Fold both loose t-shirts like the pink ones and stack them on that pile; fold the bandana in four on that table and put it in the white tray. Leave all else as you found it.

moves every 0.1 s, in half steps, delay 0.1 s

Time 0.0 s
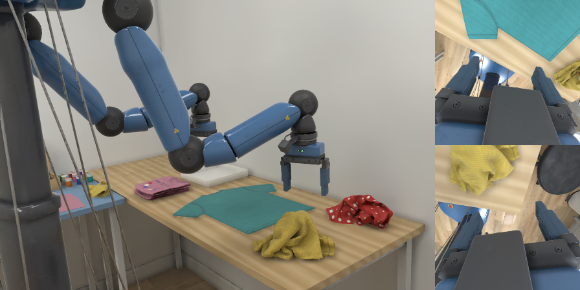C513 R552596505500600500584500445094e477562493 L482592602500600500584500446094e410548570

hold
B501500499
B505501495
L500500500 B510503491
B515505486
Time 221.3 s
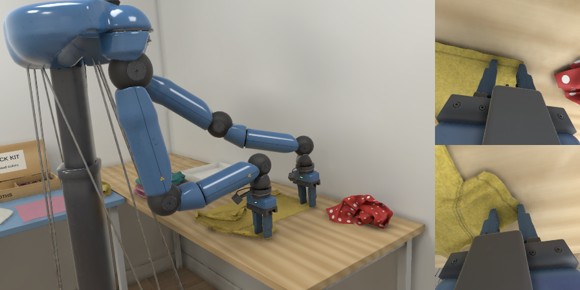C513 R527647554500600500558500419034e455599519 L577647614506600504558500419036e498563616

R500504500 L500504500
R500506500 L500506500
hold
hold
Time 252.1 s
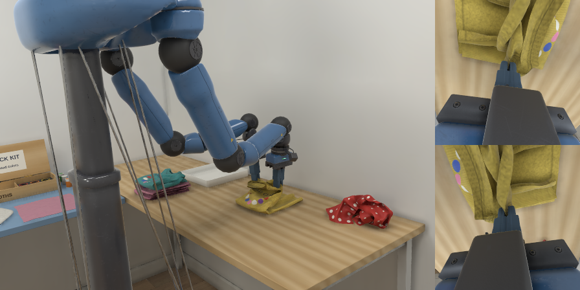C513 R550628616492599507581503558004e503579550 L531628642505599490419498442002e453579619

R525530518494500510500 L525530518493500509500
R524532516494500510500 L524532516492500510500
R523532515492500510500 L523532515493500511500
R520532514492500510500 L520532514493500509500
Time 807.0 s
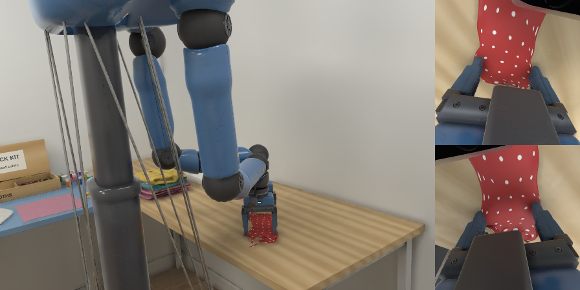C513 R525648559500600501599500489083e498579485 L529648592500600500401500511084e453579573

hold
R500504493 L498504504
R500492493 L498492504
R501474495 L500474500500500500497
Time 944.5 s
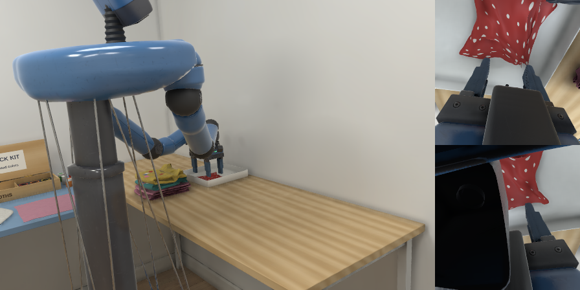C513 R487640717501600499581500558060e479588639 L470640740500600501418500442054e422594677

R499514498503498501500 L502516496
R500514500 L501516497
R500514500 L501514497
R500512500 L502512499
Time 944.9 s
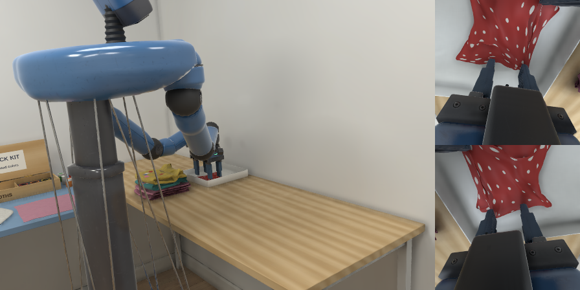C513 R487644717501600500581500559044e479589638 L471644739499600500418499442043e422594676

R500510500 L500508500
R500506500 L500506500
hold
hold
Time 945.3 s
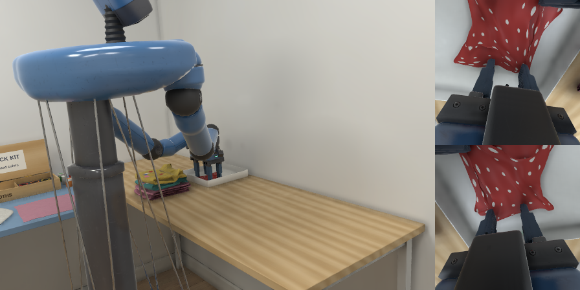C513 R487646717501600500581500559044e479589638 L471646739499600500418499442043e422594676

hold
R499504498 L499504498
R499514498 L499514498
R499520498 L499518498500498500500
R501522497500500500497 L499516498
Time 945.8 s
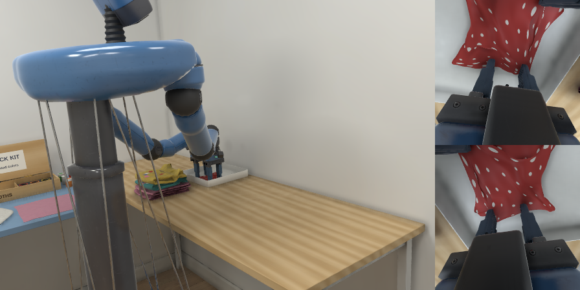C513 R487647717501600500581499559044e479589638 L471647739499600500418500442043e422594676

R502524499498500501490 L500520500
R502526499497500499490 L498522501
R502528499499500498490 L498526501
R502530499497500499509
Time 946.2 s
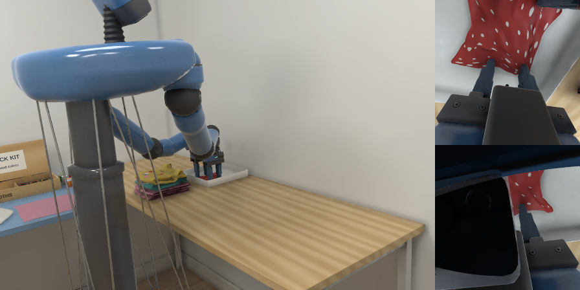C513 R487647717500600501581499559035e479589638 L471647738499600501419500442043e422594676

hold
hold
hold
L500526500499500498500
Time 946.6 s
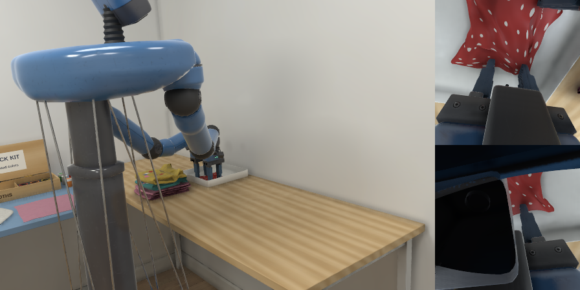C513 R487647717500600501581500559043e479588638 L471647738499600500419499442043e422594677

hold
hold
hold
R500532496497500499504 L498528501500500500503
R500534496
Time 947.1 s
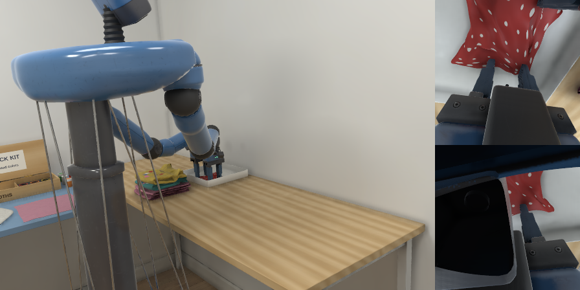C513 R487647717500600501581500559043e479588638 L471647738499600500419500442043e422594677

R501534495496500498508 L497530502500500500507
R500536493
R501536490496500498505 L493530504500500500504
R502536487 L491532505
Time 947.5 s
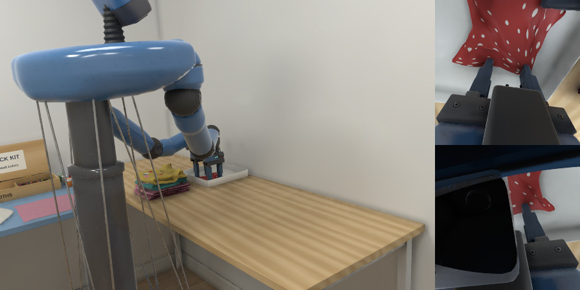C513 R487647717500600501581499559052e479589638 L471647738499600501419500442052e422594677

R502536487496500498506 L490532503500500500505
R502538487 L489532504
R502538487494500497505 L490530506500500500504
R502538487 L488532507
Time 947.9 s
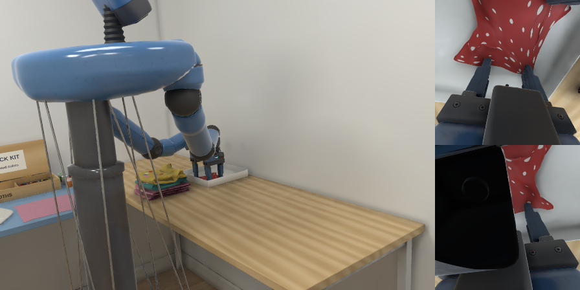C513 R487647716500600501581500558060e479590637 L470647739499600500419500441058e422594677

R502536487 L488532507503502501500
R503538485
L490532506
hold
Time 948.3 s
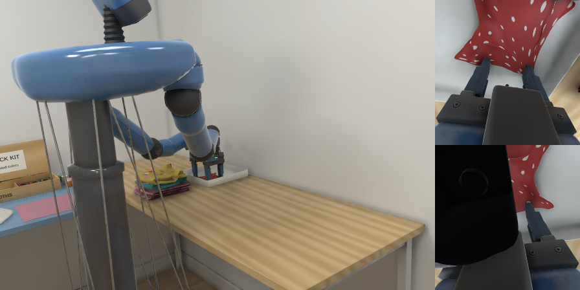C513 R487647716500600501581500558061e479591637 L470647739499600501419500442059e421594677

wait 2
R504538491494500494504 L491532508501500502504
hold
R506540490494498497507 L491534508503500501507
R507542491 L493536509
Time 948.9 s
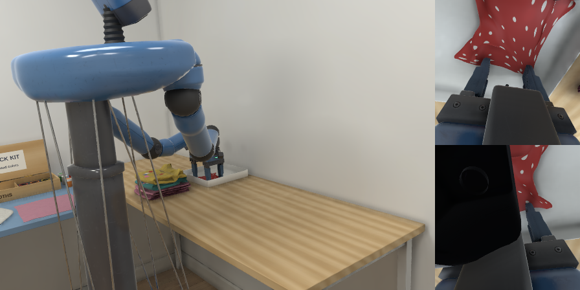C513 R487647716500600501581499558061e479591637 L470647739499600500419500441061e421594677

R509542492495500496505 L494536510501502502504
L495538512
R510542494492498495504 L496538514501500502505
R513542495 L496538514
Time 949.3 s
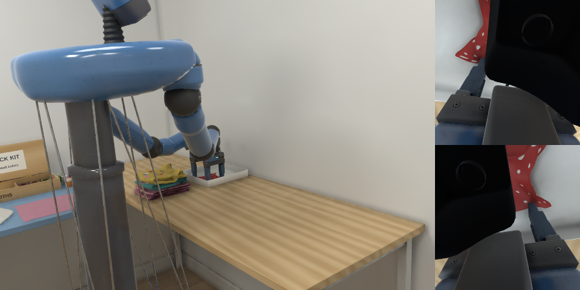C513 R487647716500600501581500558069e479590637 L470647739499600500419499442067e422593678

R513544495494500497505 L498538513501500502504
R516544495494500497500 L499538514
R515542494 L499538514
R516542495 L500538516502502503500
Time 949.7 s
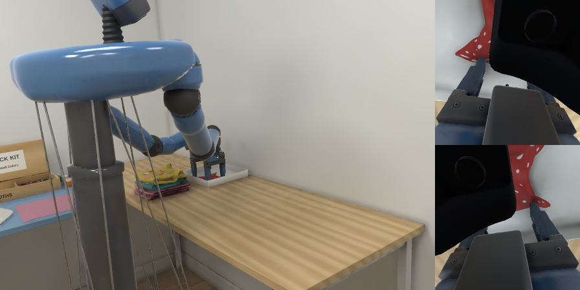C513 R488647716500600501581500558075e480589638 L470647740499600500419499441073e422592679

R516544495 L500538516
R516544495
hold
hold
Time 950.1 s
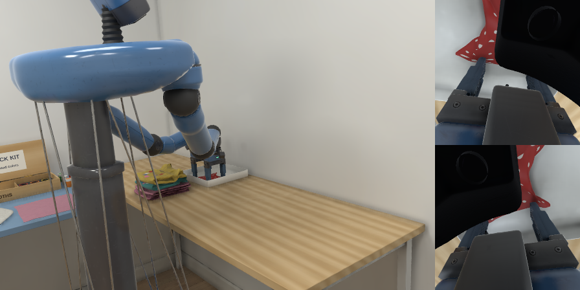C513 R488647716500600501581500558076e480589638 L471647741499600500419499442073e423591679

R513540495 L499536510
R510536494 L498530508
R507528496 L499524505
R507520496 L498514504
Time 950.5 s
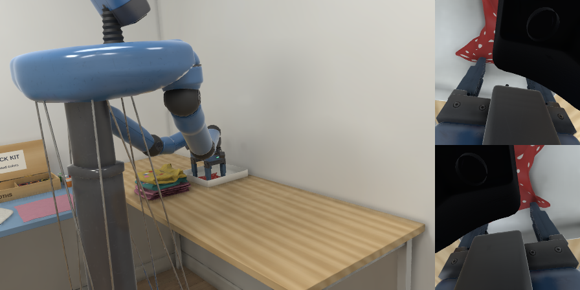C513 R489647716500600500581500558076e480589638 L471647741499600500419499442073e423591679

R507510496 L499506503
R505502497498498497504 L499498503500500500504
R503494498 L501488502499502498500
R502486499499496498508 L503482501499506498509
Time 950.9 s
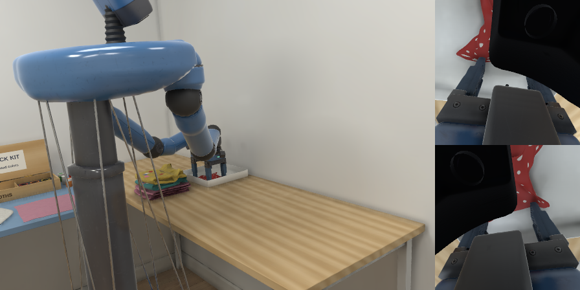C513 R489647716501600499581500559077e480590637 L471646741499600500419499442075e422593678

R503480501499494498500 L505480501502508499500
R505482504499494498504 L508482502502510499510
R506488506500496500500 L512486505
R506492506 L512492505500504500500
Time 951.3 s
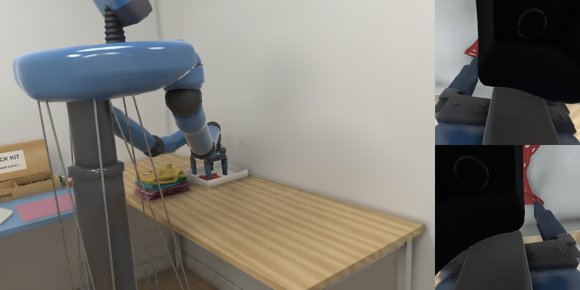C513 R490643717502600499579499562088e480589638 L472642741500600500415500447089e423592679

R505496504500498500500 L511496503
R504498502 L507498500
L503498501
hold
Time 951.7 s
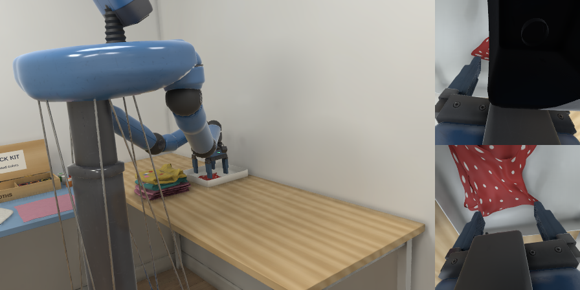C513 R491642718502600499578499563088e480587639 L474641742500600500415500448089e425589680

R498500501
hold
hold
hold
R499502498 L501504497
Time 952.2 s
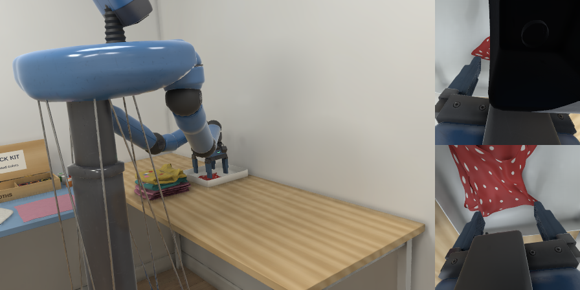C513 R491642718502600499578499563088e480587639 L474641742500600500415500448089e425589680

R499504498 L501506495
R498506497499500503500 L503508494498502501500
R498510497499500503497 L501510495498504501500
R499512498 L501512495
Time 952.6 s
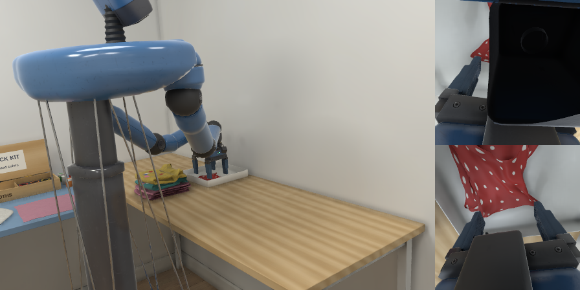C513 R491642718501600499578500563088e480587639 L475642741500600500414500448089e425589679

R499510498 L501514497501502502500
R499510498501502502500 L499512498
R499510498 L499508498
R500508500 L500508500
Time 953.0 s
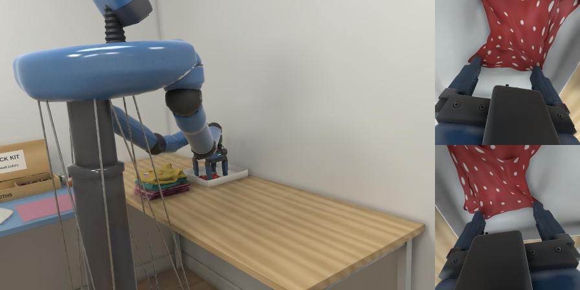C513 R491645717500600499578501562085e480588639 L475645741499600500413499450089e425589679

R500506500 L500506500
hold
hold
hold
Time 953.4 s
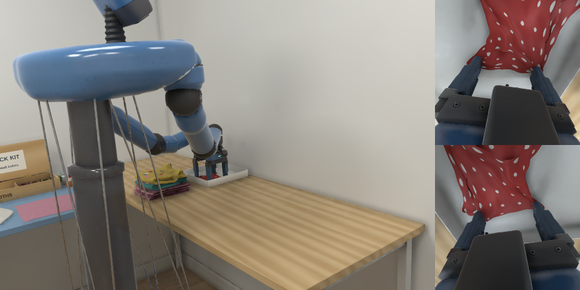C513 R491646717500600499578501562085e480588639 L475646741499600500413499450089e425590679

R499504498 L500504500
R497514499 L498514501
R497518499 L498518501
R499520498 L497520499
R499524498 L498522501
